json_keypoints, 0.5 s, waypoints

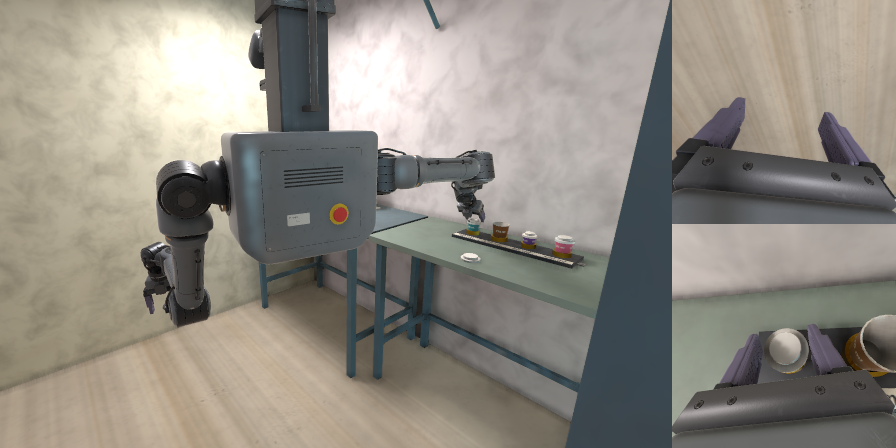R 307 -950 891, 27 -70 -66, -93 -36 0, 59. L 501 332 677, 7 -6 -100, -19 -98 4, 94. Base. Camera -745 277 1299, 86 -43 -28, -45 -89 -1
{"right": {"points": [275.1, -865.1, 970.3, 344.2, -935.6, 891.5, 270.6, -963.8, 891.5]}, "left": {"points": [492.1, 338.9, 796.2, 489.7, 276.1, 679.2, 511.3, 387.9, 674.2]}, "base": [0.0, 0.0, 0.000]}

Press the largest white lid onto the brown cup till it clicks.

{"right": {"points": [166.4, -709.8, 972.9, 232.6, -781.0, 887.6, 138.3, -803.0, 887.7]}, "left": {"points": [492.0, 338.9, 796.0, 489.7, 276.1, 678.9, 511.2, 388.0, 674.0]}, "base": [0.2, 0.1, 0.000]}
